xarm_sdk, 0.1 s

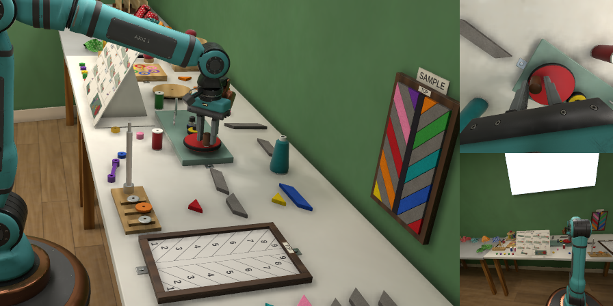R 576 -242 69, 0 0 -100, -45 90 0, 31. Base. Camera -290 -1435 690, 57 71 -41, 80 -59 8
arm.set_servo_cartesian([576.0, -241.6, 69.1, 179.9, 0.3, -153.6])
arm.set_gripper_position(236)
base.move(0.0, 0.0, 0.0)

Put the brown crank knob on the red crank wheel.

arm.set_servo_cartesian([576.1, -241.5, 69.4, 179.9, 0.4, -153.5])
arm.set_gripper_position(275)
base.move(0.1, 0.0, 0.0)
